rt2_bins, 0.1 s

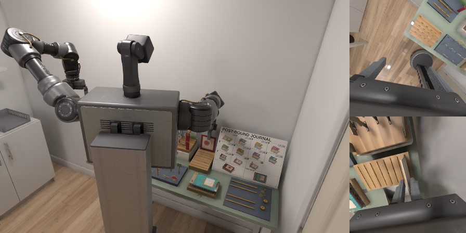R 660 -379 950, 0 0 -100, 94 -33 0, 15. L 425 436 1292, 0 0 -100, 0 -100 0, 110. Base. Camera -719 -216 1797, 89 6 -45, 8 -100 3

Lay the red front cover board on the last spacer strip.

0 128 128 128 128 128 128 255 128 128 128 128 128 128 0 128 128 128
